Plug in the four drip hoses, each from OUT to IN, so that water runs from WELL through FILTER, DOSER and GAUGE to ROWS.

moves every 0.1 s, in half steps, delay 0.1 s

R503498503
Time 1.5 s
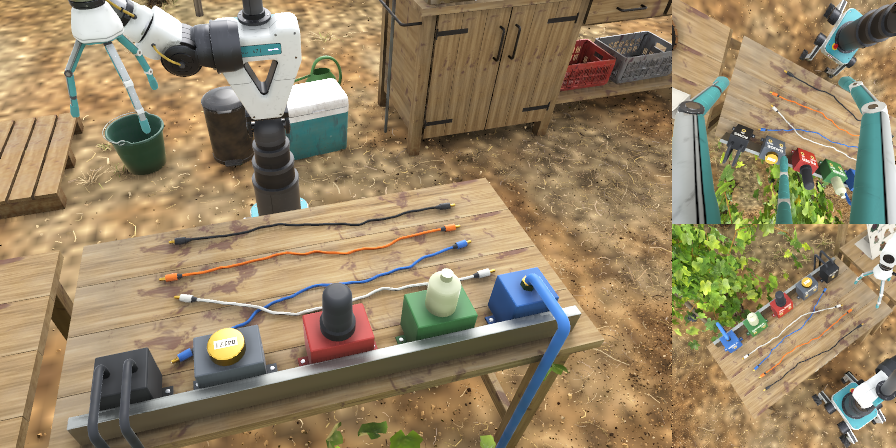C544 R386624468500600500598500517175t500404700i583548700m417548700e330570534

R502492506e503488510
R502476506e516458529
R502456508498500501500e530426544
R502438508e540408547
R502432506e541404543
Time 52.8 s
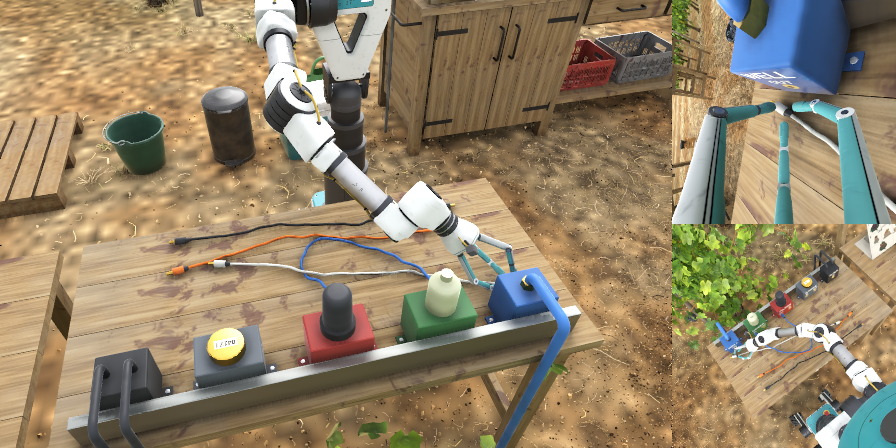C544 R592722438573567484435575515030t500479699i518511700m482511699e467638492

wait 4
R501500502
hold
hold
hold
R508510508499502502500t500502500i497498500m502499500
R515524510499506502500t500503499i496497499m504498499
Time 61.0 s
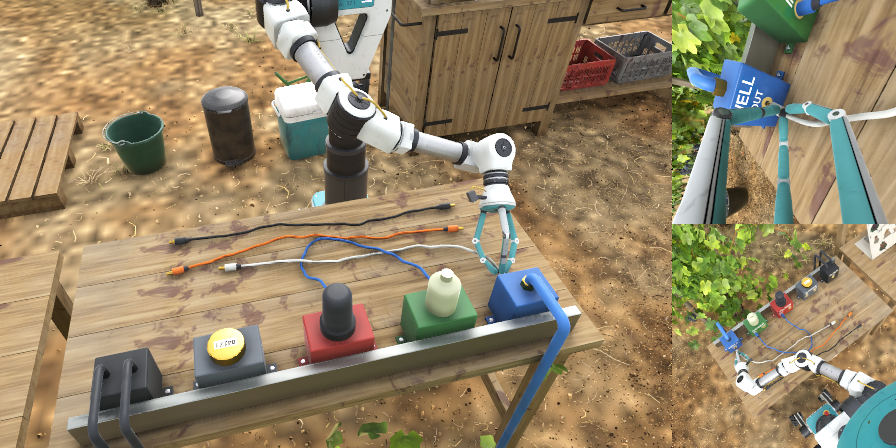C544 R589719441499561420501580561010t500487698i510504699m490505699e501654511

R501496496
R503496495
R504496491
R503496489
R503496487
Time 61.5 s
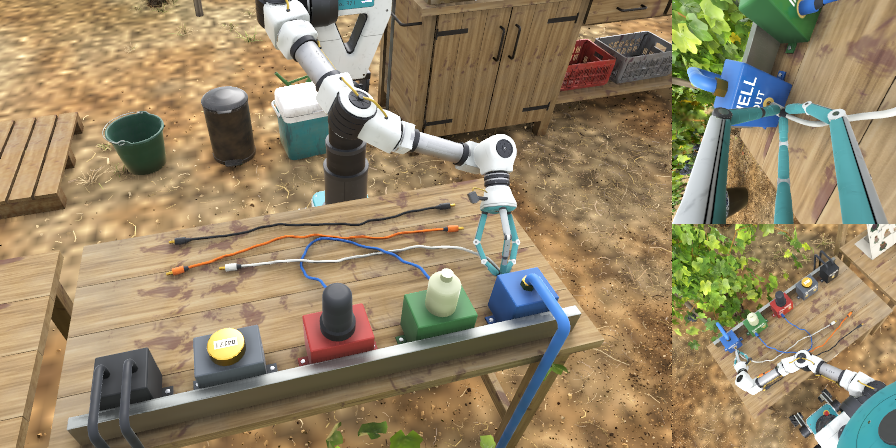C544 R589719440499561421501579561010t500487698i510504699m490505699e501654511

R503494489
R502494485
R504494484
R502496485
hold
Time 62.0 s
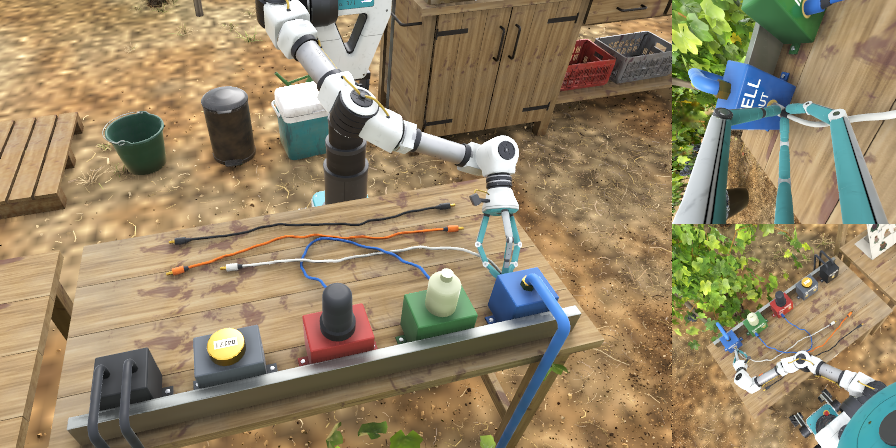C544 R590719438499561421501579561010t500488697i510504699m491506699e503653511

hold
hold
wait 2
R501494489t500507498i483492493m514490494
R502492483t500508497i481491492m516489493
R503490479
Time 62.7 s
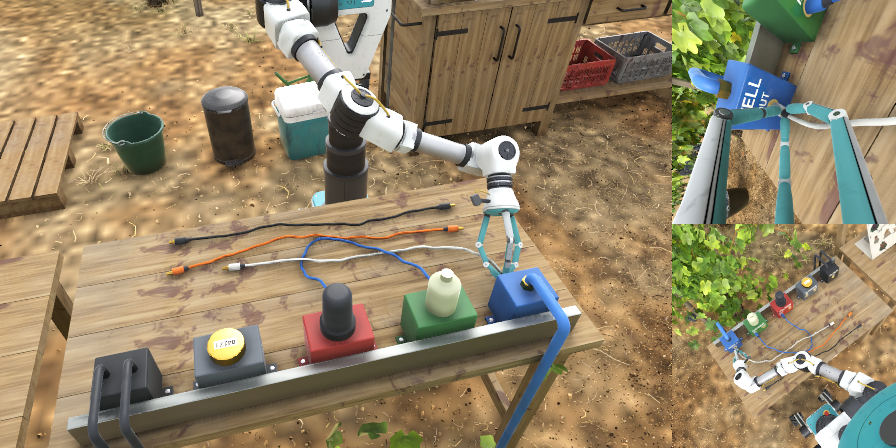C544 R590719437499561421501579561010t500489697i511505699m492507699e503653512

R503490474t500506498m515487493
R505488472m514485493
R504488470i479492492m513483493
Rt500504499i479491492m513484493
hold
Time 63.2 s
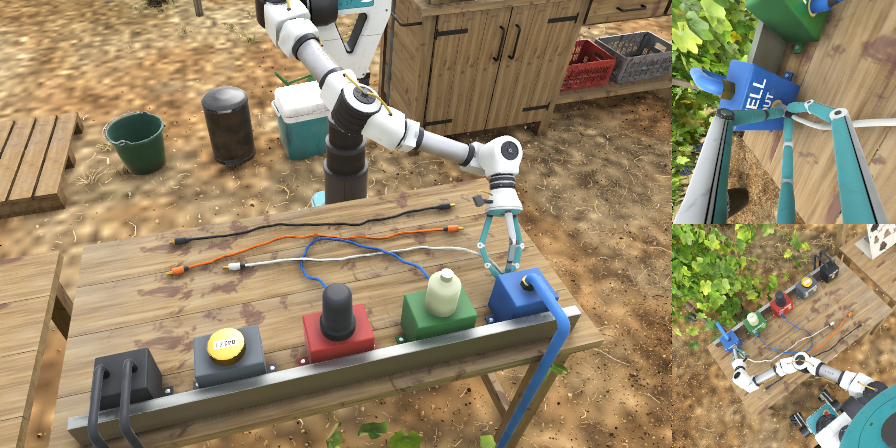C544 R591718436499562421501579562010t500494695i514505700m495512698e505653512

R500492477
Rm512483494
hold
hold
R497494488t500501500i478490492m511483494
R496496493i479490493m510484495
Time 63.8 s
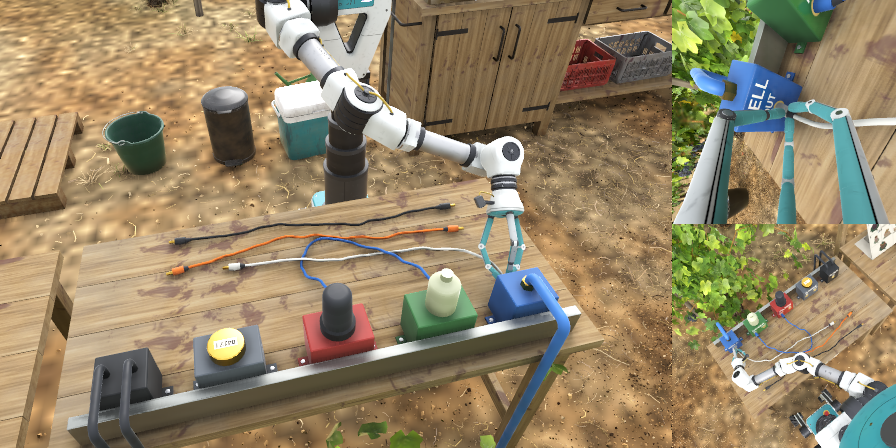C544 R591718435499562421501579562010t500496695i514506700m496513698e505652513

R493498498t500500501
R494500502i480491493m510485495
R493500506t500501499i482493494
R494502508i483495494m511487495
R494500508t500504498i484496495m511489495
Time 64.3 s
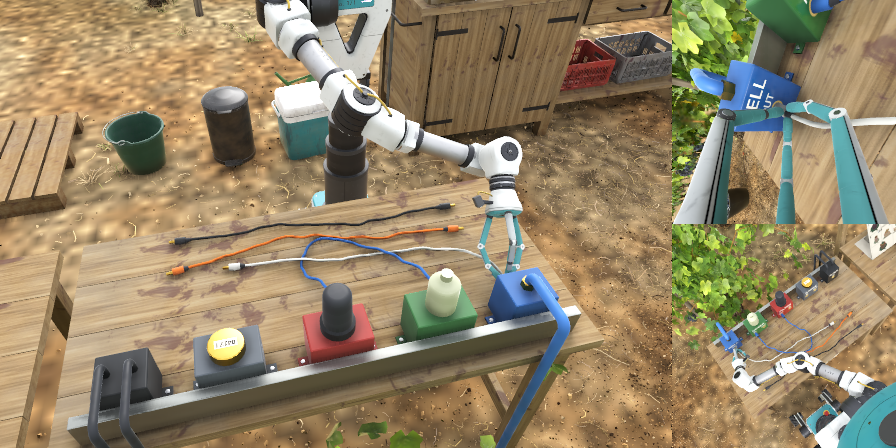C544 R591718435499561421501579561009t500493697i512503700m494510698e504653512

Rt500504499i486498496m512490495
R497498505
hold
hold
Rt500502499i494499498m507495497
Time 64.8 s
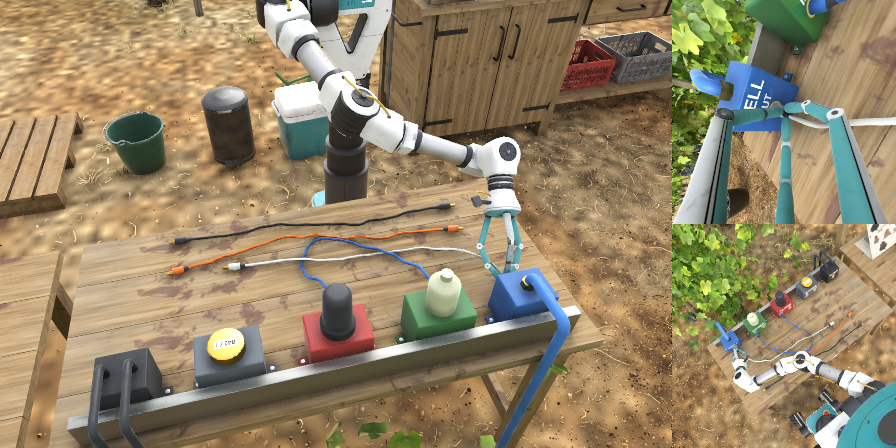C544 R590718436499561420501580561008t500491697i510501699m492509699e503653512

Rt500501500i500501500m500501500
Rt500499500i501501500m499501500
Rt500498500i501501500m499501500
Rt500497500i502502500m498500500
Rt500498500m499500500
Rm498501500
Rt500499501i502504500m497500500
Rt500497502i501504500m497499500
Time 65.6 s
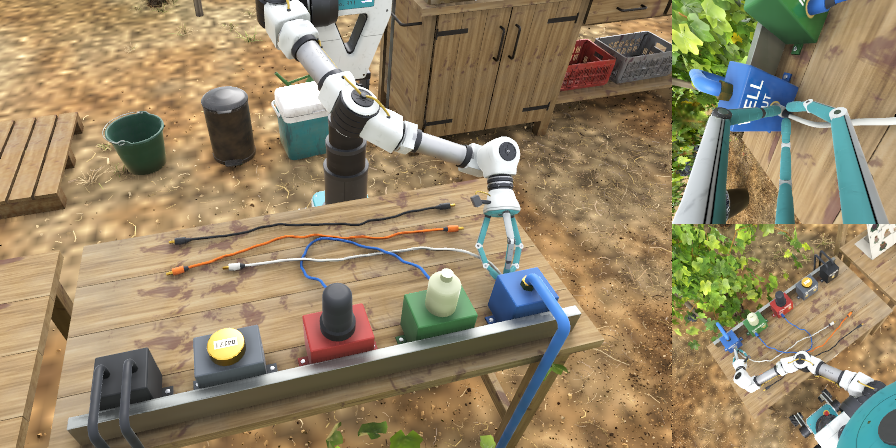C544 R590718436499561421501579561015t500488697i514503700m489510699e503653512

Rt500497502i501504500m498498500
Rt500497501i500502500
Rt500498501
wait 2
R489484511504504501500e495486491
R473468522508510500500t500499500i500501500m499500500
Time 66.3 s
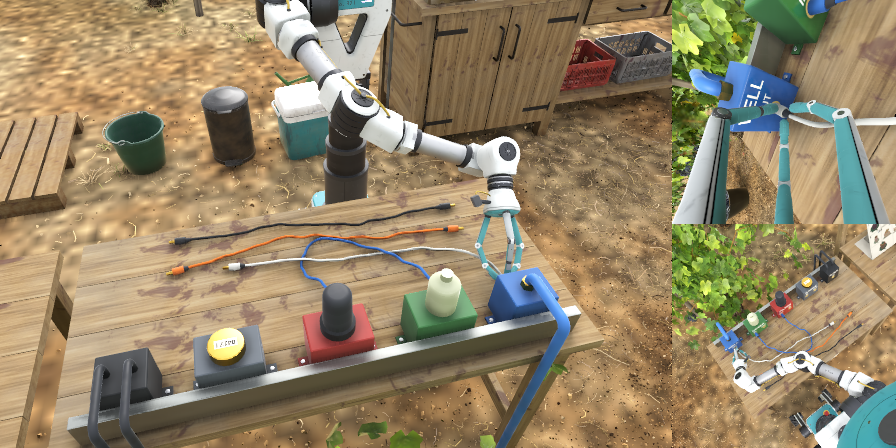C544 R590718436499561421501579561021t500483700i515508700m486509699e503653512

R448456529514520498500
R423456531522528498500i501501500m499500500
R406460527528534497500m499500500
R393466525530536496500
R383470521531536494500
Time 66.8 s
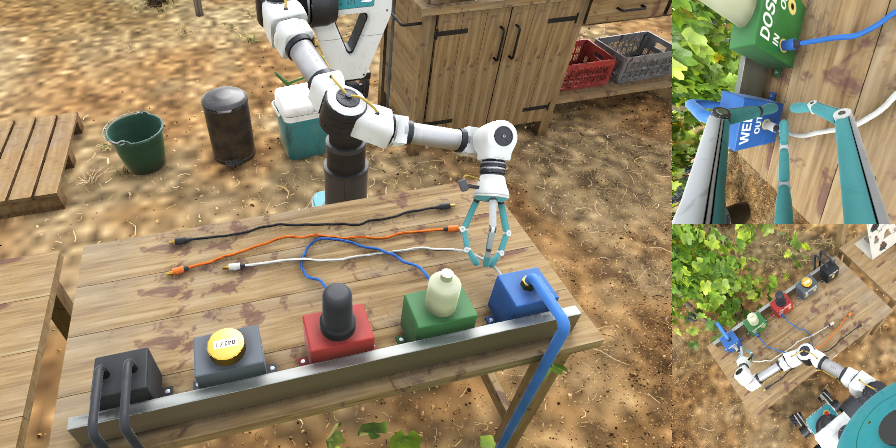C544 R576712442488571431513570570023t500482700i515509700m485509700e496650506

R377476519531536492500t500499500i501500500m499501500
R370480516529538492500
R367484515527538491500t500499500e402508473
R365488515523536492500e396506476
R365488514520536490500t500499500i501501500m499500500e387484472
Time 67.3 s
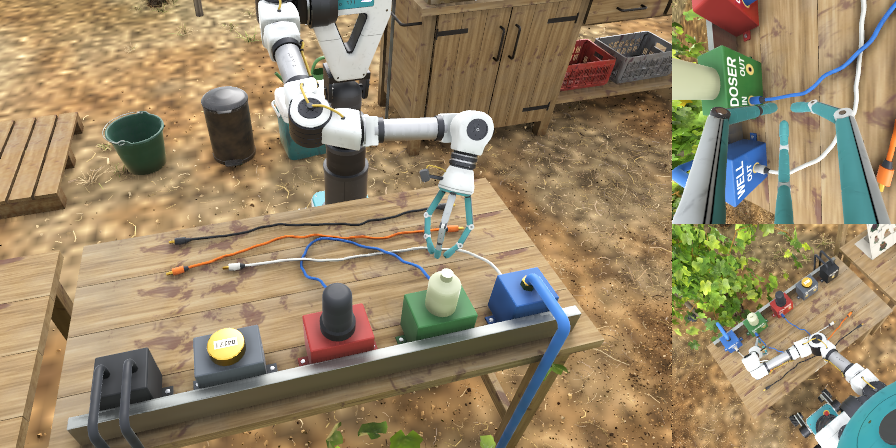C544 R549709447478584451536554576025t500481700i516509700m484510700e477651499

R364492512516534491500e382460470
R364492512512534493500t500499500i501501500m499501500e380436468
R365498514509534495500t500499500e383424473
R365498514508536498500e388422483
R365502514504536499500e393442494
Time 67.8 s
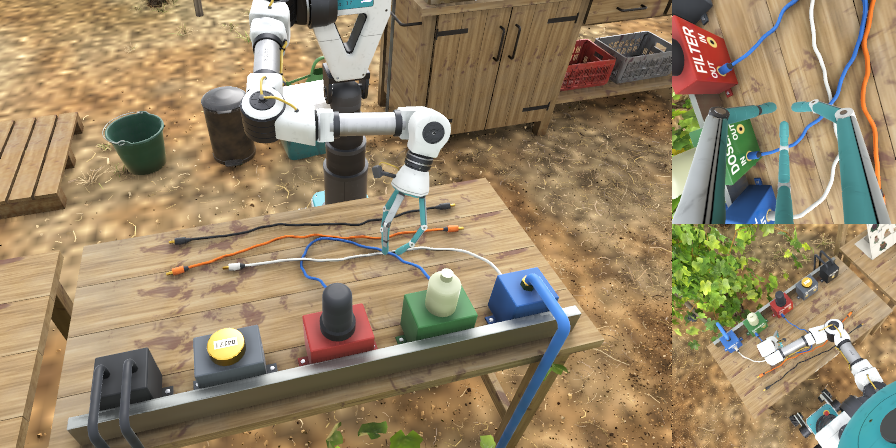C544 R520708450473590465557544570028t500480700i517510700m483510700e452643492

R365504514501536502500t500499500i501500500m499500500e397456503
R365506514499534504500e405468509
R366506511496534507500e412460511
R368510511495534512500e421470515
R368512511492534515500e430480517
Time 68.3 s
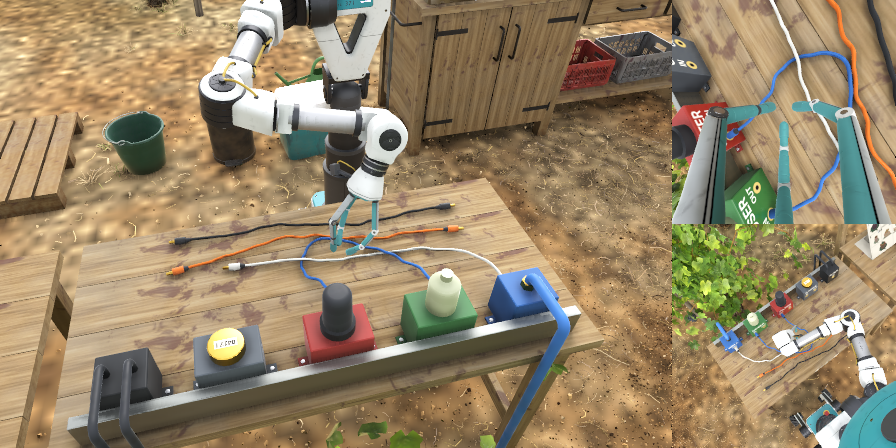C544 R491710452464589472571545553030t500479700i518510700m482511700e431633492

R368514511490534517500e440476516
R370516510489534522500e450474513
R370518508490534523500e463468510
R372522508491536527500e470484510
R373528505491536529500e477496508
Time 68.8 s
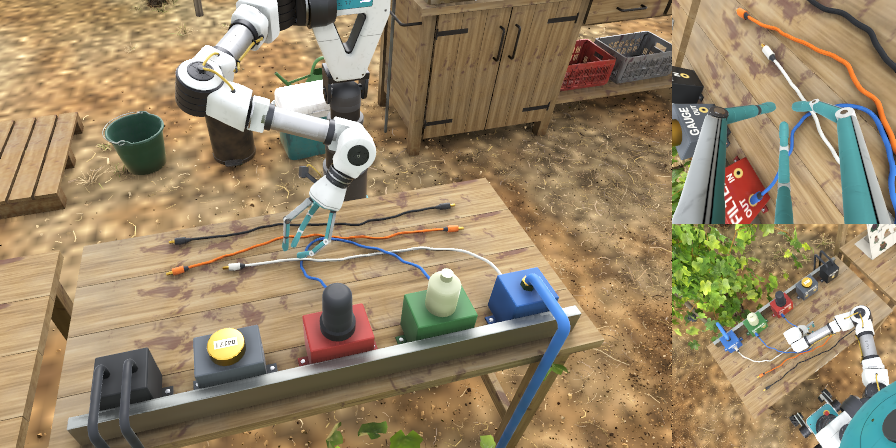C544 R463713454446581477575558532030t500479700i518510700m482511700e418627495

R379532506491536529500
R395534503493530527500
R414534502493524520500
R440530502495516514500
R461526502498508509500
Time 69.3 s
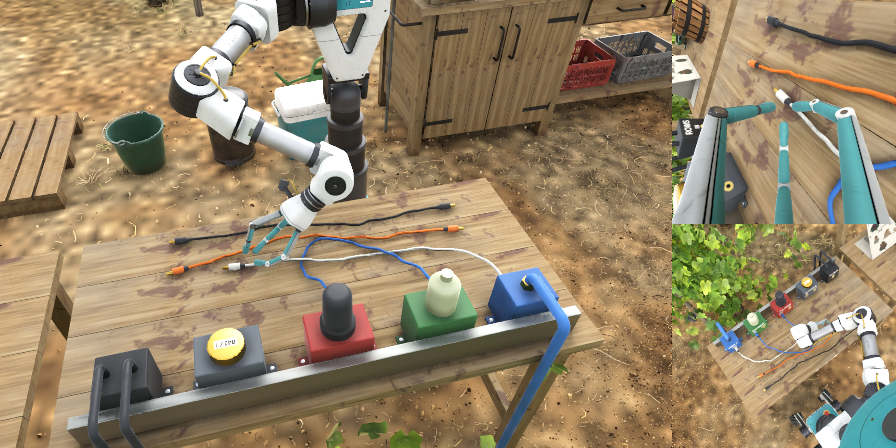C544 R439719455429569487568572512030t500479700i518510700m482511700e415629497

R482516501
hold
R499500502
hold
hold
hold
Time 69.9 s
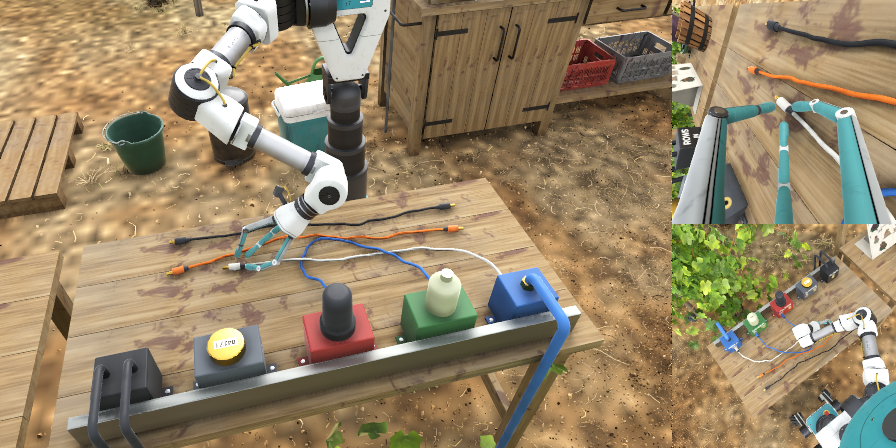C544 R435722455427567488566574510030t500479700i518510700m482511700e414631498

hold
R495512503t500502499i497499499m503499499
R488526503t500507498i492495497m508495497
R484534502t500501500i498499500m501499500
R485532500500498500500t500504499i495497499m504497499
R492524500t500499501i503502501m498502501
R496516501
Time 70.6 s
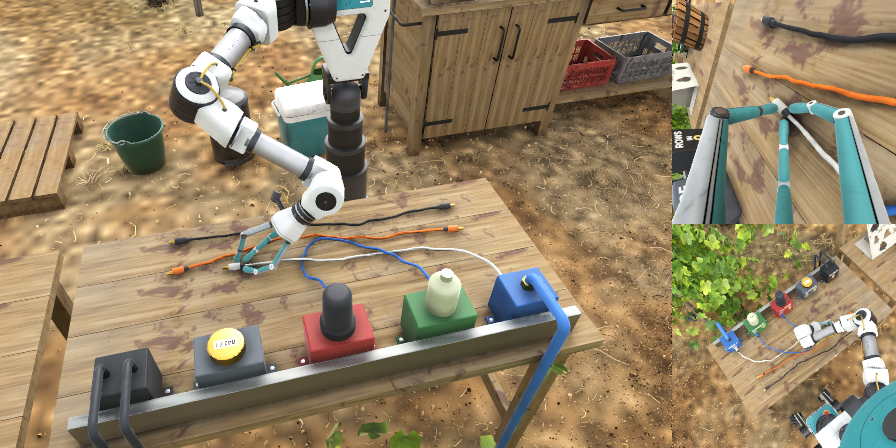C544 R433727455427567488566574511020t500483699i513508699m486508698e414634498

hold
R501506502500500500500i504504502m496504502
Rm496505503
Ri501503502m498503502
Ri498502502m501501502
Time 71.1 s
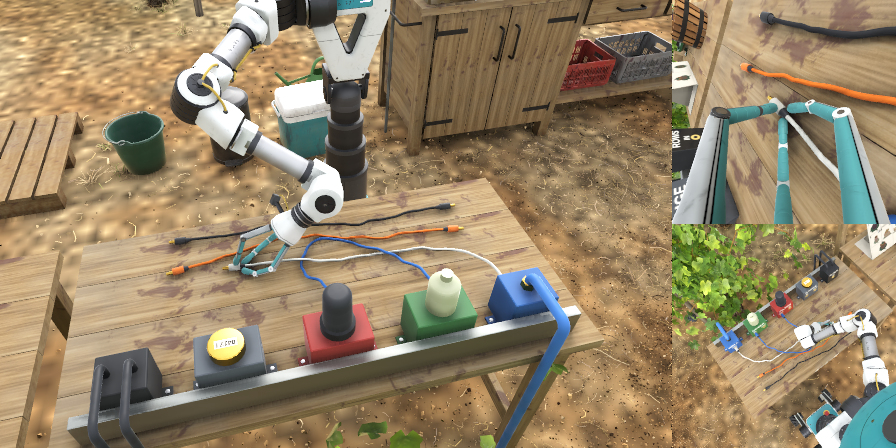C544 R433729454427567488566574511018t500482699i513505698m488505698e414635498

Ri497501502m502501502
Ri497501501m503501501
Ri496501501m504501501
Rt500503499i497502499m503501499
Rt500508498i492499498m508499498
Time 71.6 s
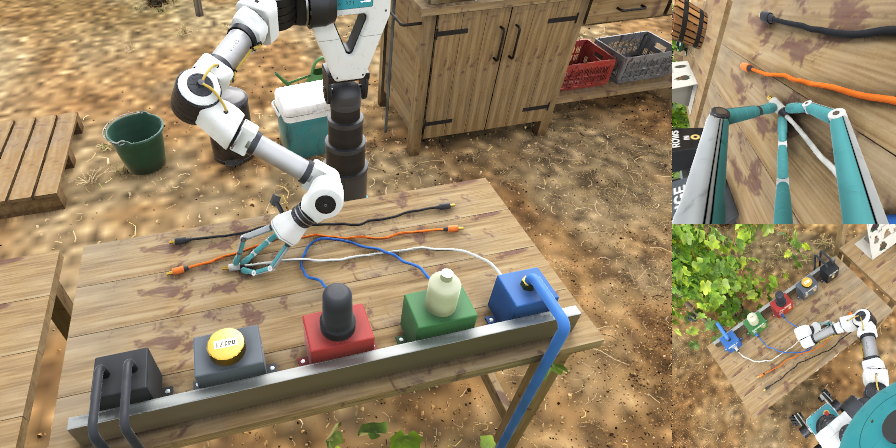C544 R433729454427567488566574511014t500482699i511503699m490503699e414635498

Rt500510497i490498496m510497496
Ri490497497
Rt500508498
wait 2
R499498504
R499490504
R499474504
R501458502
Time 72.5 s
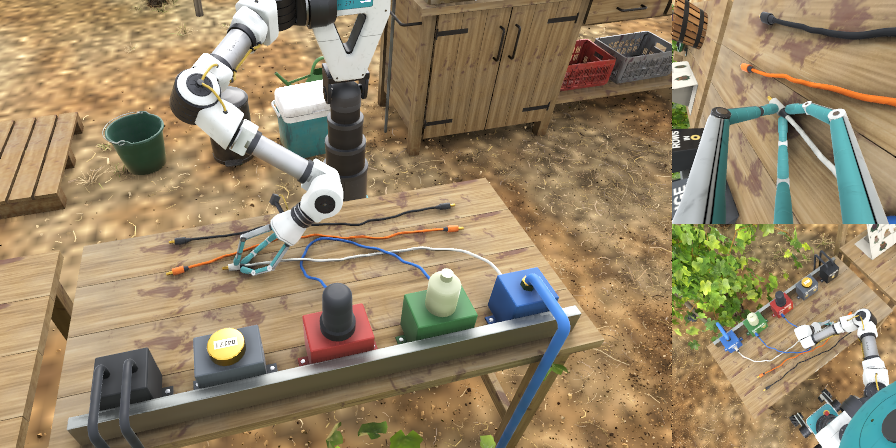C544 R432728455427567488566574511012t500484699i510503699m490504698e414634498

R501460502t500504499i489495496m510495497
Re498484499
Rm510495496
Rm511495496
hold
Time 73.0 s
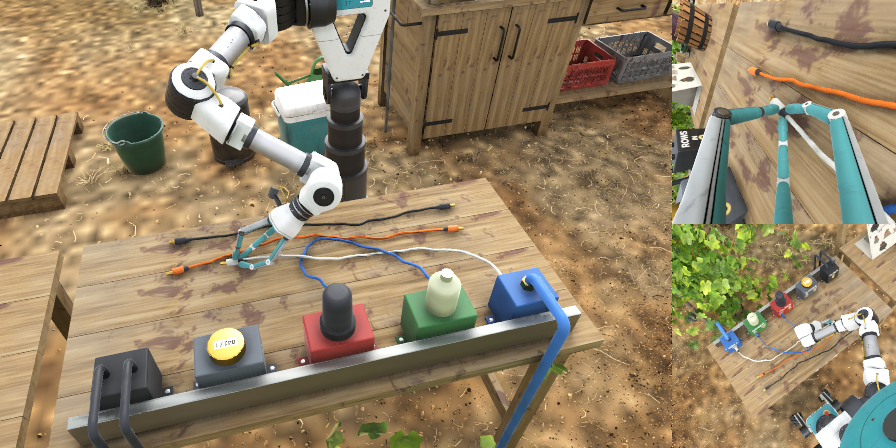C544 R432723455427567488566574511011t500485699i510503699m490504699e412631499

hold
R504488501499494498500
R509478502500486494500
R515470500503474487500
R518468497505466480500
R521470494508460475500
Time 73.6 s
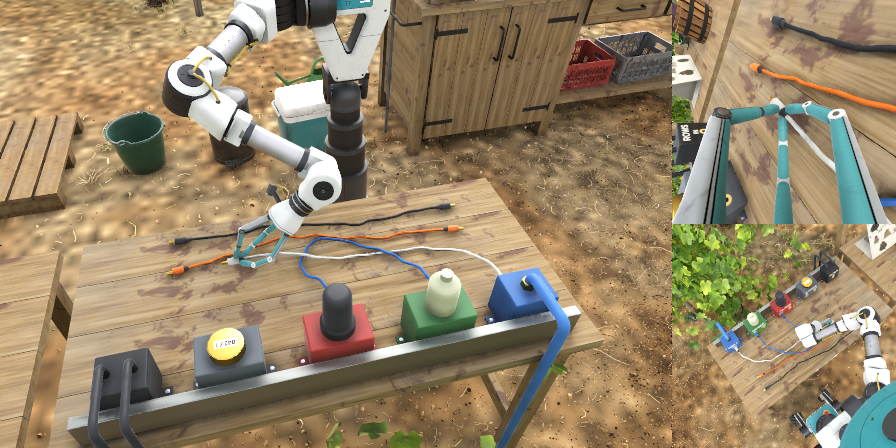C544 R433721454430569483567572516011t500485699i510503699m490504699e410629500

R523476492510458475500
R527478491512458474500
R530482488512458476500
R533482485515456477500
R535484482515454479500
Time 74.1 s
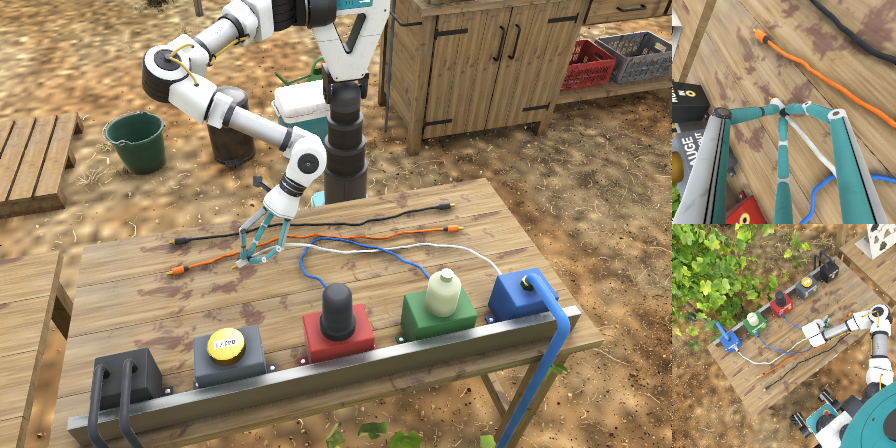C544 R439717451450582471571558541011t500485699i510503699m490504699e398624506

R536486480514454482500
R538488479512454484500e477482516
R542490478510452489500t500503499i488496495m512496495
R543492476506450492500
R545492474501450498500
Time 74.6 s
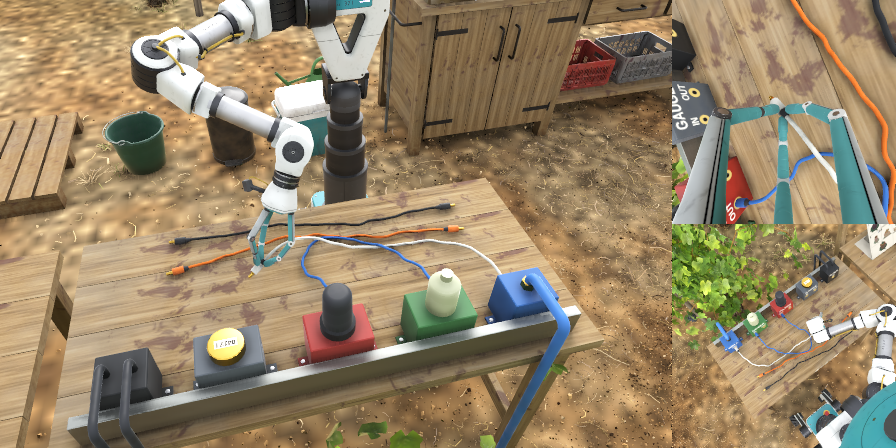C544 R448716447471590467559544568011t500485699i510503699m490504699e392620509

R545494474496450501500i489497496m511497496
R547496473491450505500
R547500473487452506500
R545502474483452505500
R544502472478454504500
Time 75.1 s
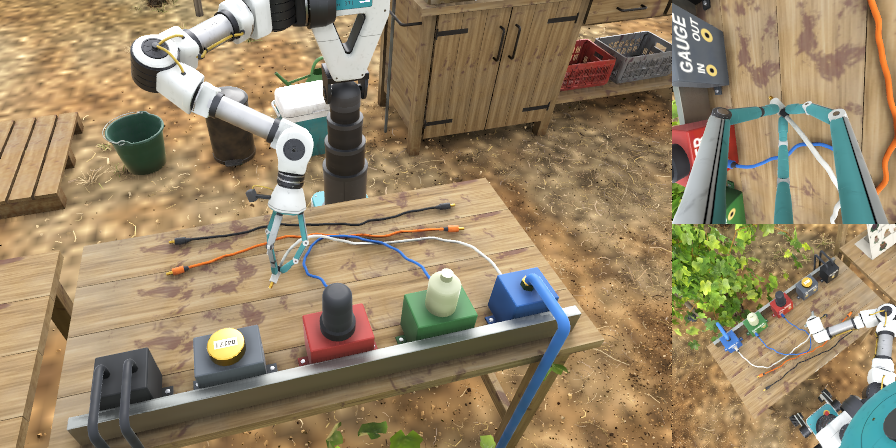C544 R458715440484589457531546583011t500485699i510503699m490504699e393620509

R542502470474456505500e495514505
R540504471472458503500e495516505
R539508467469460502500
R536510465467460501500
R535510460467460499500
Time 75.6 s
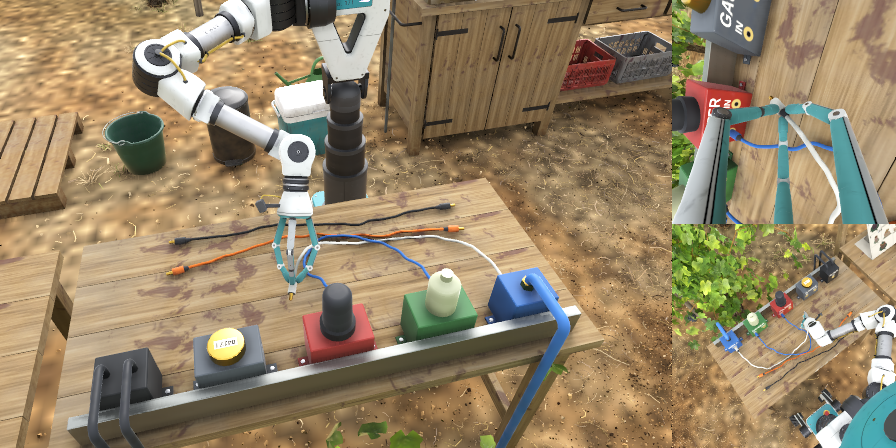C544 R468716432497579439504561579011t500485699i510504699m490504699e393623510

R532512458468460496500
R529512453472466495500
R527514453478472496500
R522512457
R517508464491490498500i488496495
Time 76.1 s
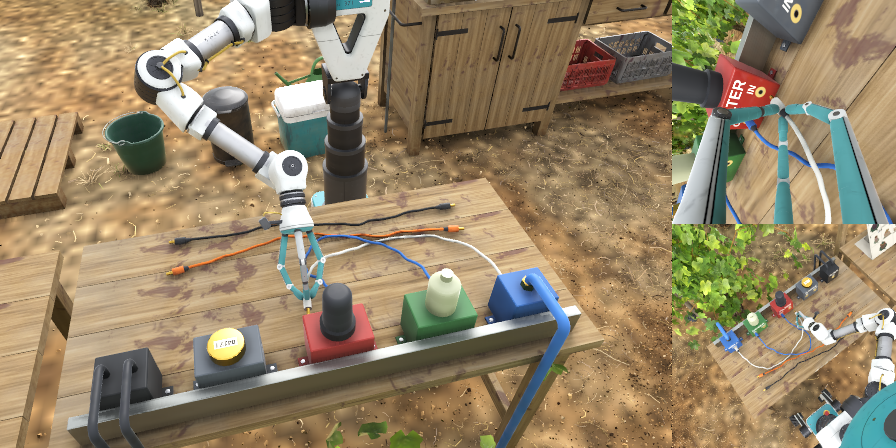C544 R475718421516565425487576563011t500485699i509504699m490504699e391630511

R510502477
R506500490i489496496
Rt500506498i490496497m510496496
hold
hold
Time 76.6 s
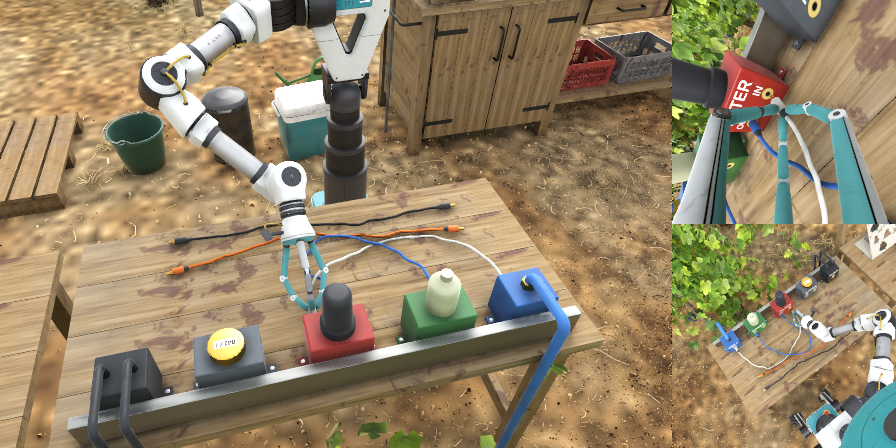C544 R477719416520562424485579560011t500485698i509504699m490504699e393632510

hold
hold
R500496494501492502500
R498496486501486502500
R498496486500486500500
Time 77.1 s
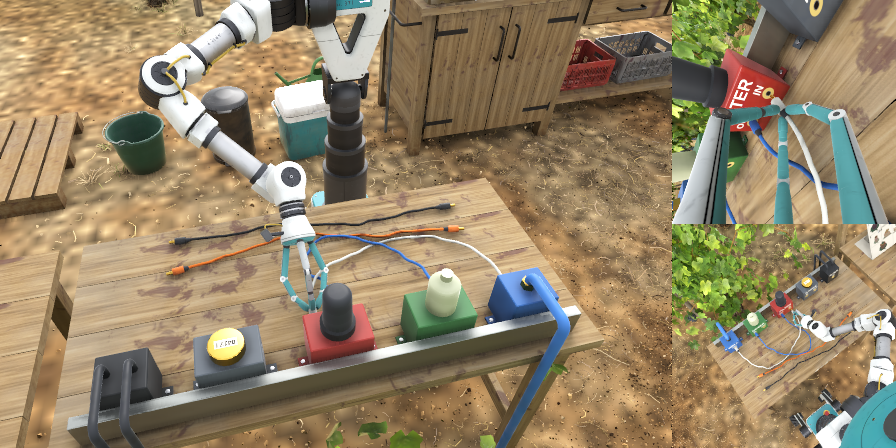C544 R478719416521562424483579560010t500486698i509504699m490504699e393632510

R498498492500490500500
hold
hold
hold
hold
hold
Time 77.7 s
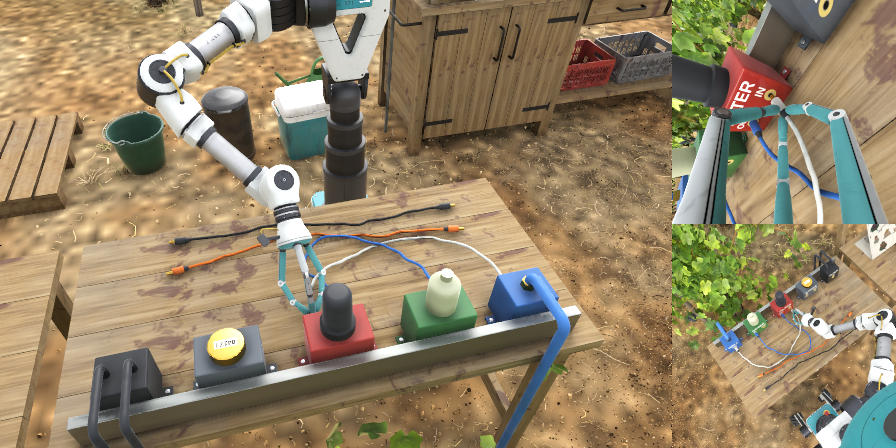C544 R477720414525562426480578559010t500486698i509504699m490504699e392631511

R502496501
R504496499
R505496497
R507496494
R506496492
R506494490
R505494488
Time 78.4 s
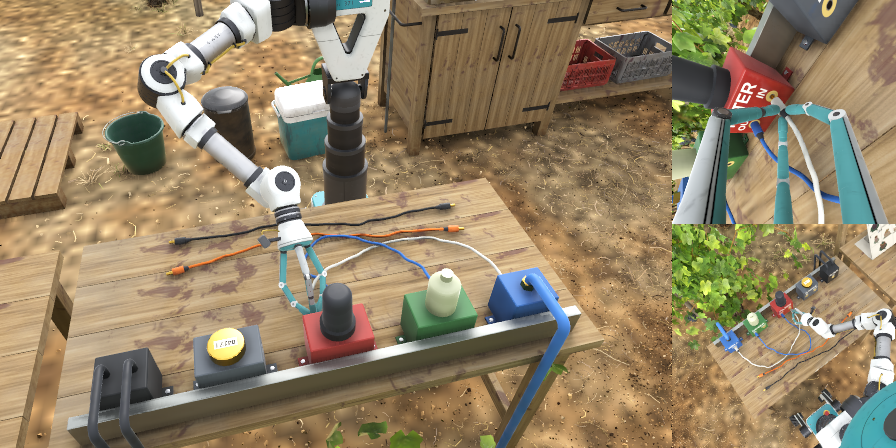C544 R478719413525562426480578559010t500486698i509504699m490504699e393631510

R505494486
R504494484
R504494482i492492496m512495496
hold
R503494487t500501500
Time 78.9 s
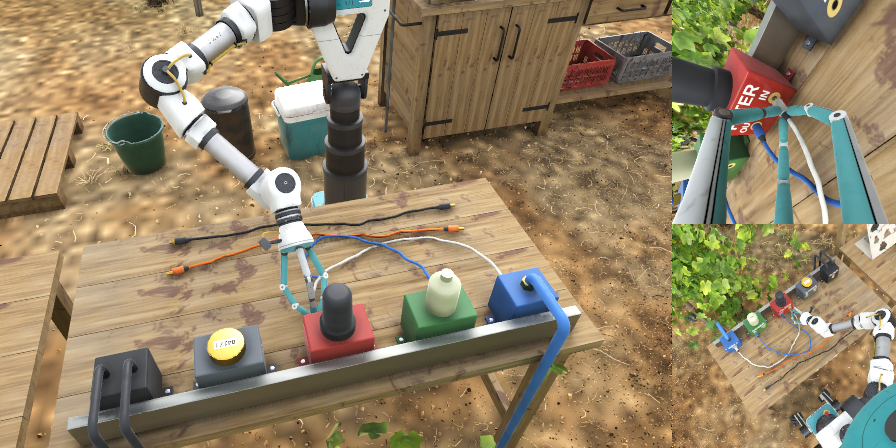C544 R479719411525562426480578559010t500490697i509507699m488505699e394631509

Rt500500501
Rm513495496
hold
hold
R504494491t500505498i484490494m518492493
R505490486t500506497i482489493m520491492
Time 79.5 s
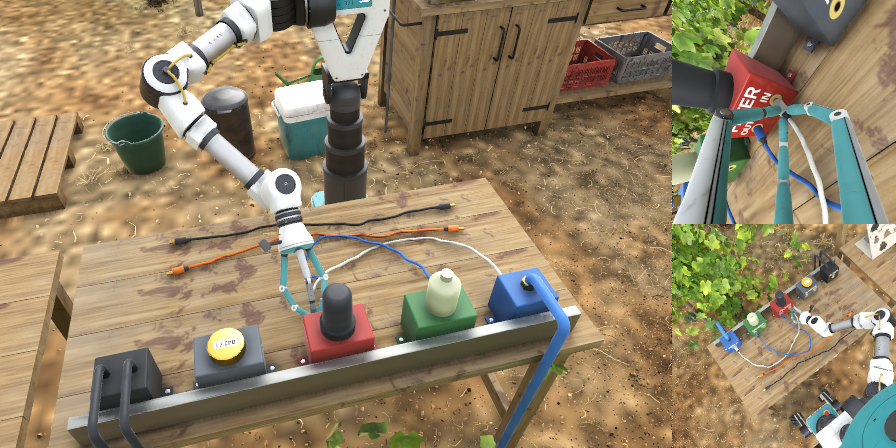C544 R479719410525562426480578559010t500489698i510506699m489505699e395631509

R506490482i483489493m521491492
R506488478m519492493
R508488475t500503499m520492492
R507486473
Rt500504499i483488494m518489493
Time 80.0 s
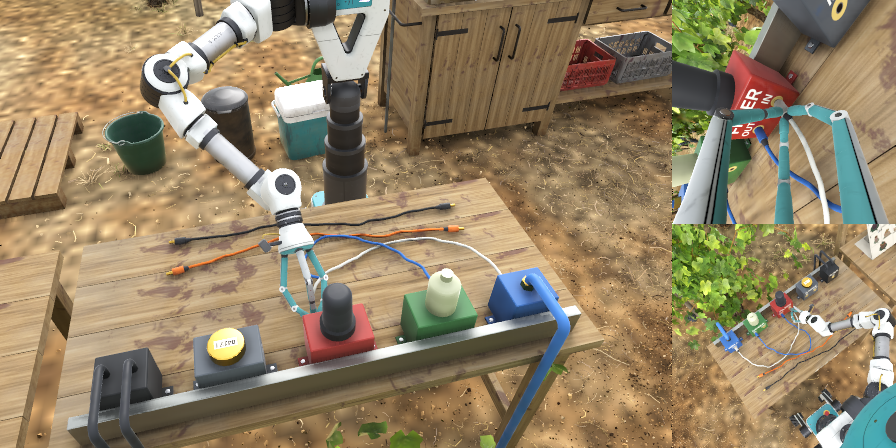C544 R479719409525563426480578560009t500492696i509508698m489507699e396630508

R506488476t500504499
hold
Ri484485493
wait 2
R506488476t500505498i480483491m523485490
R505486472m524484490
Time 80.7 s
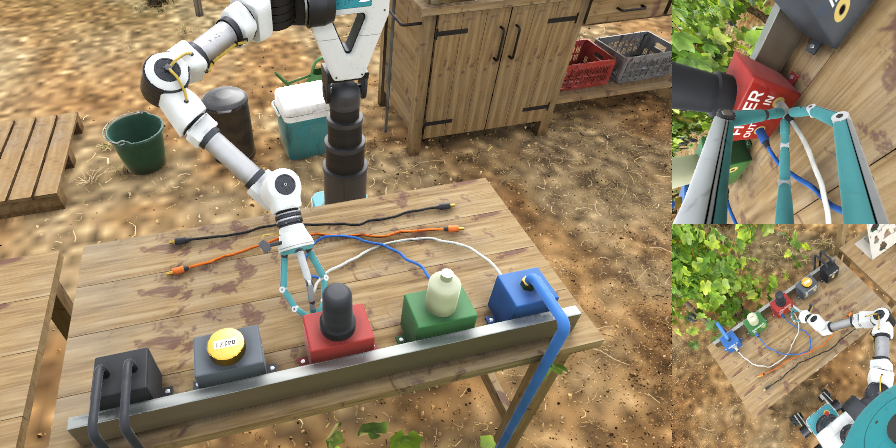C544 R479718408525563427480577560009t500495695i508510698m489508699e396630508

R504486470t500505498i479482491
hold
hold
hold
R504490484t500502499i480483491m523485490
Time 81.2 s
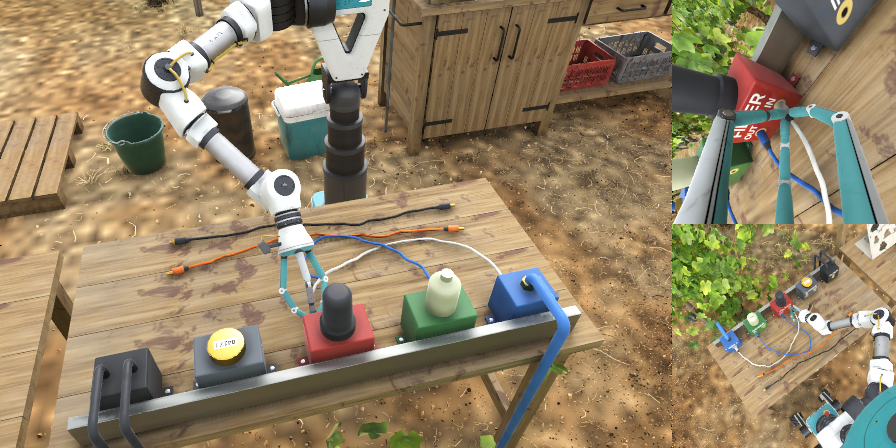C544 R479718407525564427479577560008t500497694i508511698m489509699e396629507

R504494491t500501500i482484493m521486492
R501496498t500500501i484485493m519487492
R501498502t500499501i485486494m518488493
R500500506
R499500511i486489495m517491494
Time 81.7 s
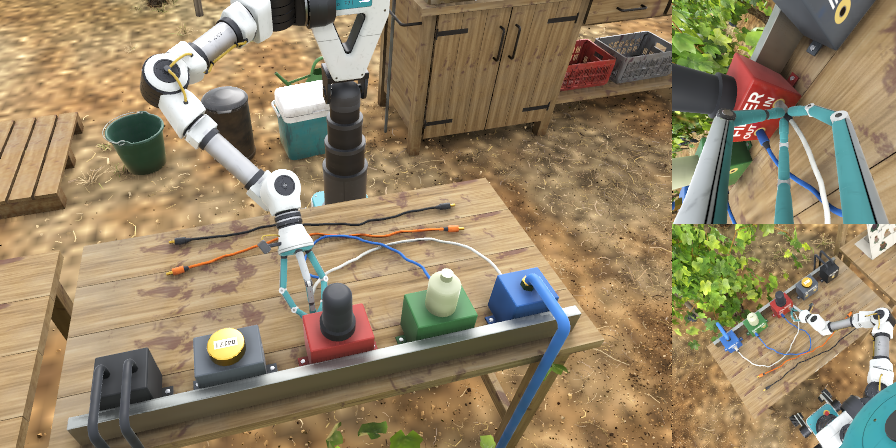C544 R479718408525563426480578559008t500494696i509508699m489506699e396630508

Rt500503499i487492495m516494495
Rm515496495
Rt500503499
Rm514497495
R501498504
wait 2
Ri487495496
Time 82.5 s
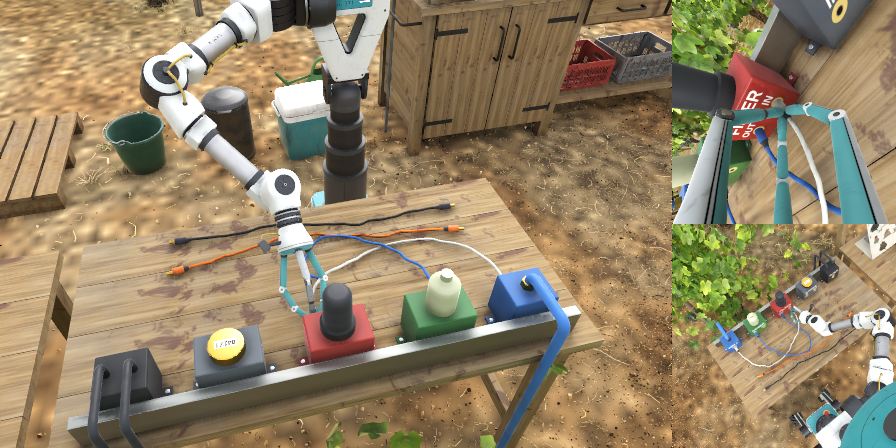C544 R479718409525562426480579559006t500492696i509504699m489503699e395631509

Rt500502499i490497497m510498497
Rt500501500i497499499m503500499
Rt500499500i501501500m500501500
Rt500498500i501501500m499501500
Rt500498500i502501500m499502500
Rt500498500i501501500m499502500
hold
Rm499501500
hold
Rt500502500
Rt500498502i503502500m499502500
Rt500497502
Rt500496501
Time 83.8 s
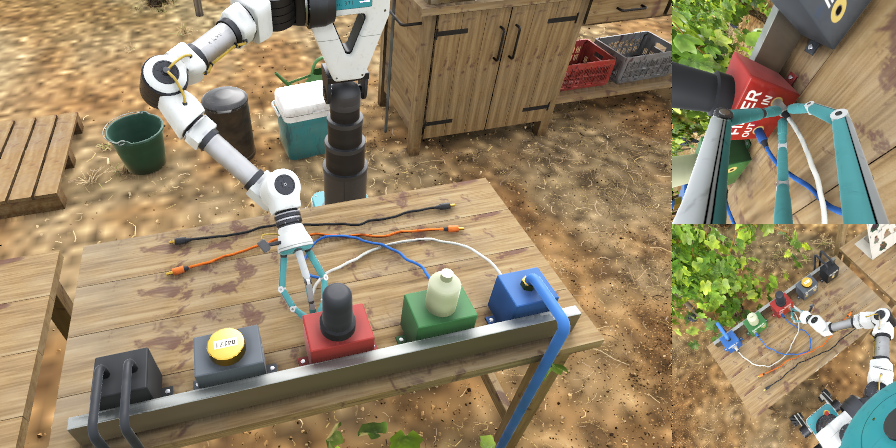C544 R479719409525562426480578559015t500488698i513507699m486506699e395631509

Rt500497501i501501500m500502500
hold
R503488512500498500500t500498501
R505474528498494501500
R518460551496484499500t500498500i501501500m499501500
R534454572491470496500
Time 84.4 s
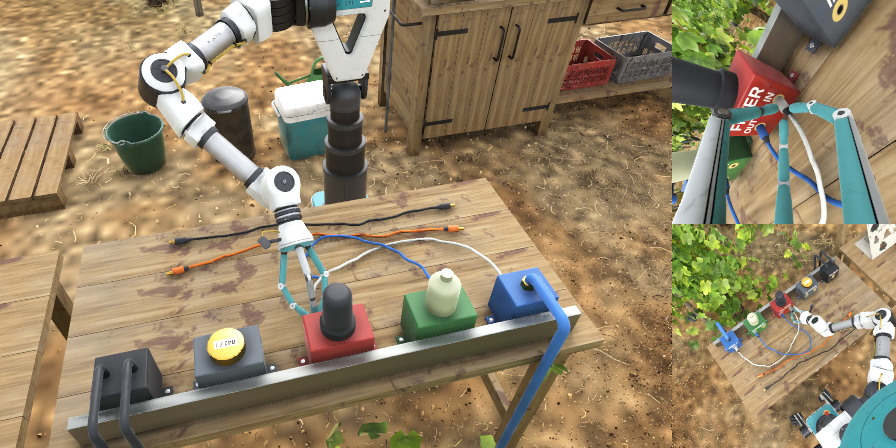C544 R479717411526562426479579558020t500484699i514508699m486508699e394630510

R555458589488460495500t500498500i501501500m499501500e457498539
R570466597488454493500e462508537
R583474600488452493500i501501500m499501500e471514531
R589482598490452492500t500499500
R594486597492454492500i502501500m499501500
